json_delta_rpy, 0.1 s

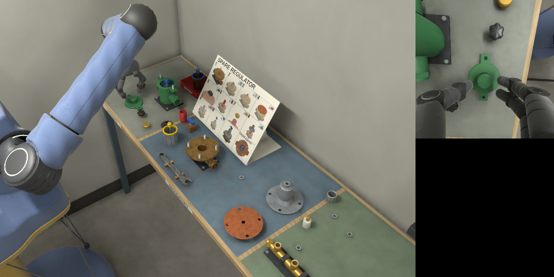R 727 188 67, 0 0 -100, -98 19 0, 49, tips 0 -37 176, 15 35 178, -15 35 178. Base. Camera -140 -1196 1233, 51 52 -68, 70 -72 -2

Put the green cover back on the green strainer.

{"arm": {"position": {"x": 0.1, "y": 0.0, "z": -7.0}}}
